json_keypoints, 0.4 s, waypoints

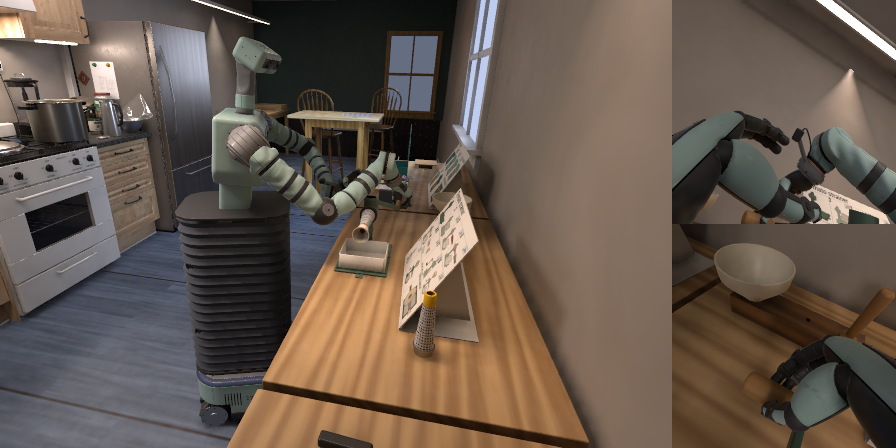R 592 -81 136, -7 49 -87, 91 -32 -26, 17, tips 12 24 104, 19 54 105, 4 54 105. L 441 30 202, 6 -99 10, -72 -11 -69, 64, tips 12 -1 104, 20 -78 105, 5 -77 105. Base. Camera 156 -1394 598, 14 92 -37, 99 -14 2
{"right": {"points": [600.6, -140.0, 240.5, 575.2, -75.0, 141.1, 608.9, -87.0, 131.6], "thumb": [12.0, 24.2, 104.1], "index": [19.0, 53.6, 104.9], "middle": [4.4, 54.2, 104.8]}, "left": {"points": [433.9, 148.8, 190.7, 411.1, 25.0, 173.4, 471.5, 34.3, 231.0], "thumb": [12.2, -0.9, 104.5], "index": [19.8, -77.6, 105.4], "middle": [5.3, -77.3, 105.4]}, "base": [0.0, 0.0, 0.000]}

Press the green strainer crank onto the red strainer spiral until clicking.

{"right": {"points": [600.6, -140.2, 241.2, 582.0, -77.7, 139.9, 602.0, -84.8, 134.2], "thumb": [15.9, 52.7, 91.7], "index": [17.5, 39.7, 99.8], "middle": [4.3, 40.0, 98.6]}, "left": {"points": [443.4, 88.8, 197.1, 439.8, -23.0, 136.7, 482.4, -31.7, 208.8], "thumb": [11.9, -0.8, 104.7], "middle": [4.8, -77.5, 105.4]}}
